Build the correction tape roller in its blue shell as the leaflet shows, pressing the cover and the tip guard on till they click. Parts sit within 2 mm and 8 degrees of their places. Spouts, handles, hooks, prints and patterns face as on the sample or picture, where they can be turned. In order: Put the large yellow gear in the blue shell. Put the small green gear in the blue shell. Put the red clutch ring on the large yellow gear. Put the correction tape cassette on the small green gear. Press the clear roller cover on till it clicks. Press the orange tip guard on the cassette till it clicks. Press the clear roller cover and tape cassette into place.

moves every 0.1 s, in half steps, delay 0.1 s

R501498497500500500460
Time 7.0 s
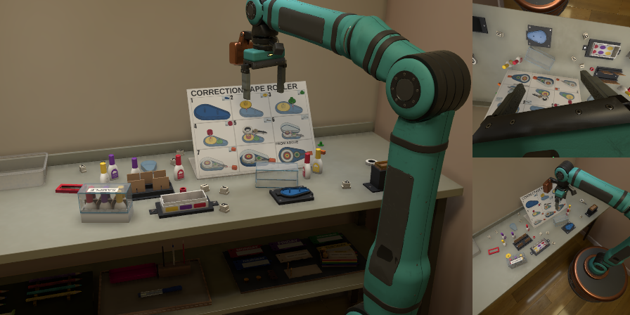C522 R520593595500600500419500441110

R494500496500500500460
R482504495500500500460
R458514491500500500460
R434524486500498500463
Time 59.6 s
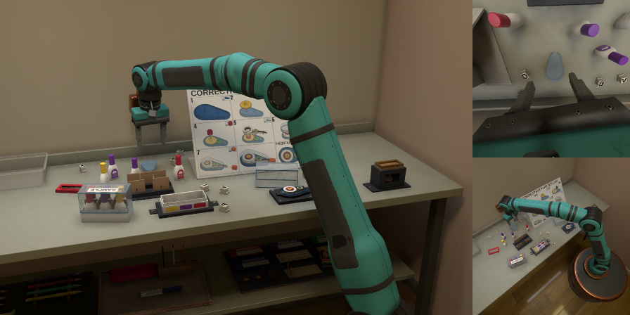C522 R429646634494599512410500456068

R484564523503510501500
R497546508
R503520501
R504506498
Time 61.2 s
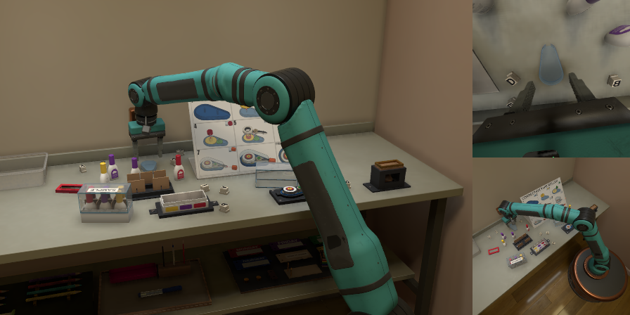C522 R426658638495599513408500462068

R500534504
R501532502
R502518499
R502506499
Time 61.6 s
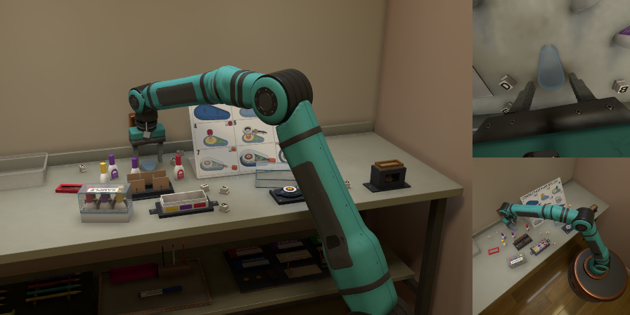C522 R425663639495599513408500460068

hold
R504496498500500500474
hold
hold
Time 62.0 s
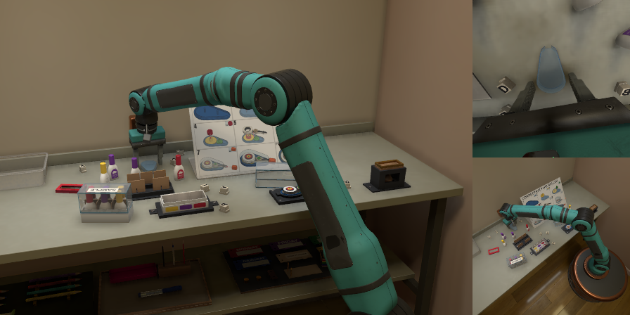C522 R425665639495599513408500460057

R502498499
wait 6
R502482499
R504464498
R507434492501494502500
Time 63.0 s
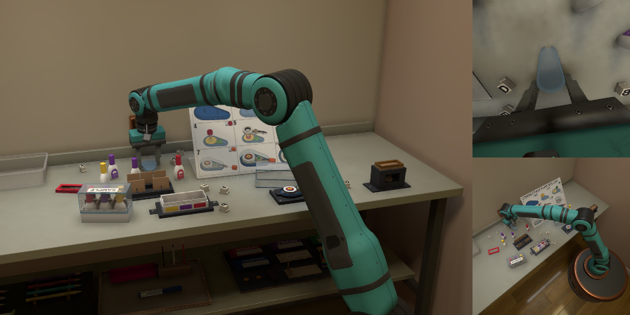C522 R425664639495599513408500460051

R515410484500488500500
R529398467500476500500
R543400449500468500500
R561416432500462500500
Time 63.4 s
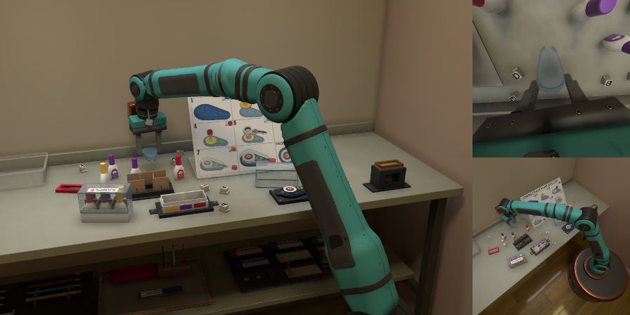C522 R428650636494599513412500453051

R573436420498460501500
R584462415498458501500
R590478414498458501500
R598490417500458500500
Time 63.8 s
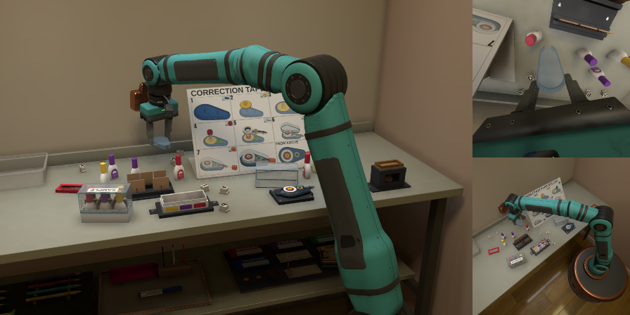C522 R440637622490599510427500432051

R599494419500458500500
R603496424500458500500
R605496427499460498500
R610496434499460498500
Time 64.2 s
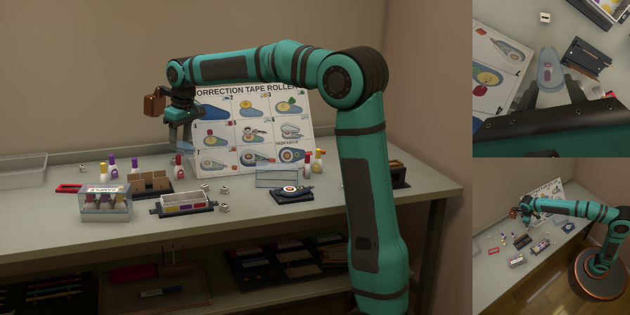C522 R458636607488599508449500414051

R613498439499458498500
R615498443498458501500
R617498448498460501500
R620498454499460498500
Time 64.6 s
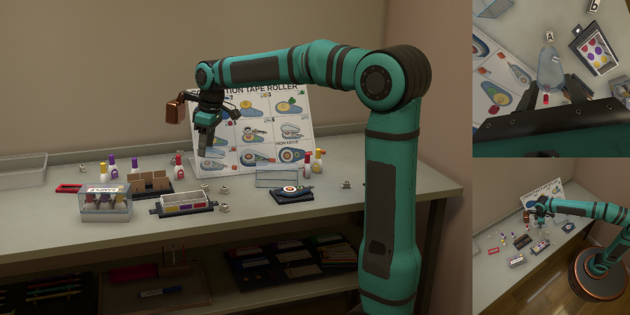C522 R479636595486599504474500403051

R619498458499458498500
R622498463499458498500
R624500469500458500500
R624506473499460498500
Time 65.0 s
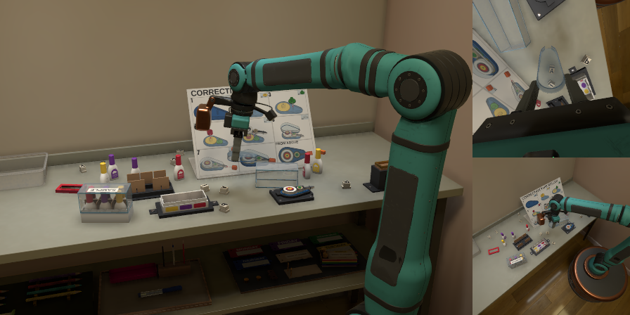C522 R502636586485599500501500400051

R624514478501460497500
R619532485501460497500
R611548488499462498500
R586570495499470498500
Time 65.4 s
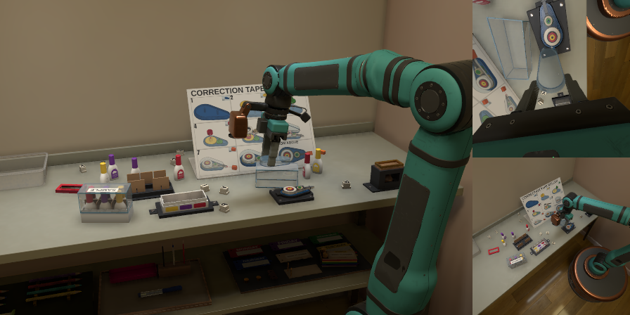C522 R525639582486599496528500404051

R561582498499478498500
R530574499
R513552499
R504526498
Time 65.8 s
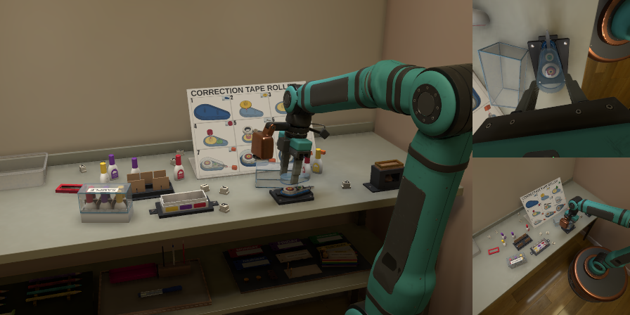C522 R538653581487599493543500410051

hold
hold
hold
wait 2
R499498498
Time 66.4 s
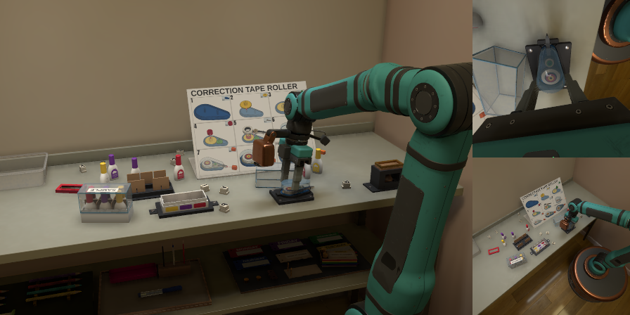C522 R538657581487599494543500410051

hold
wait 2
R499506498
R499514498
R499518498
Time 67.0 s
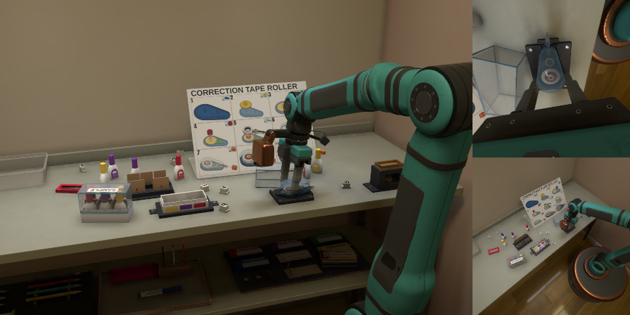C522 R538657581487599494543500410051

R502518499
R502522499
R502528499
R501526497
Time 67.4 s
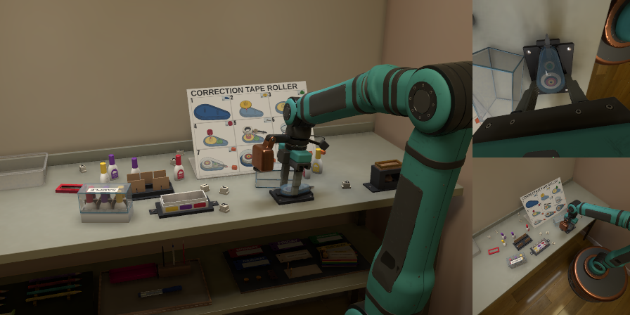C522 R538661581487599494543500410052

hold
hold
R499508498
R499496498
R501492497
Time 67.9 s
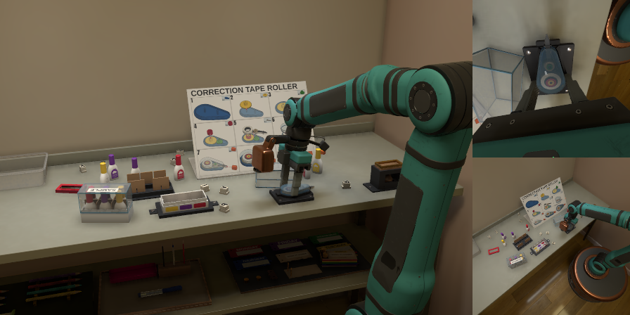C522 R538661581487599494543500410052

hold
hold
hold
R500496500
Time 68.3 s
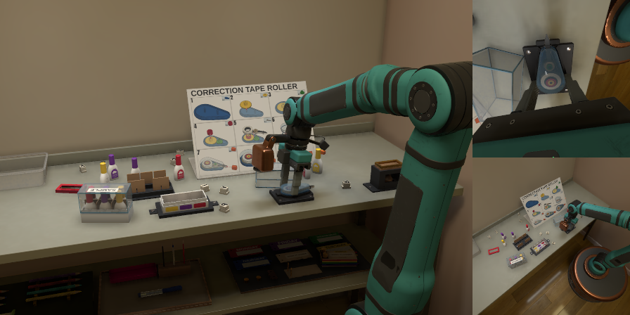C522 R538661581487599493543500410051

hold
hold
R501502497
R501504497
hold
